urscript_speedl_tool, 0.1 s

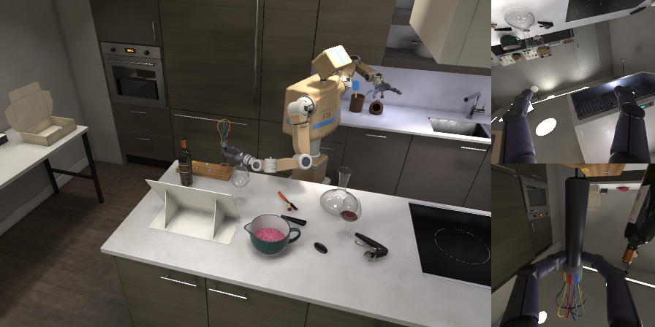R -101 1000 1741, -81 -11 58, -58 0 -82, 19, tips 0 -17 145, 0 18 145. L 878 756 2007, -8 7 -99, 98 -20 -10, 126, tips 0 75 146, 0 -74 147. Base. Camera 1190, 1 53 85, 100 -2 0

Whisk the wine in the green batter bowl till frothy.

speedl(in_tool([0.028, -0.002, -0.004, 0.00, 0.00, 0.00]), a=5) # right
rq_move(246) # right
set_thumb([0.000, 0.000, 0.000]) # right
set_index([0.000, 0.000, 0.000]) # right
speedl(in_tool([0.000, 0.000, 0.000, 0.00, 0.00, 0.00]), a=5) # left
rq_move(0) # left
set_thumb([0.000, 0.000, 0.000]) # left
set_index([0.000, 0.000, 0.000]) # left
set_base([0.000, 0.000, 0.00])
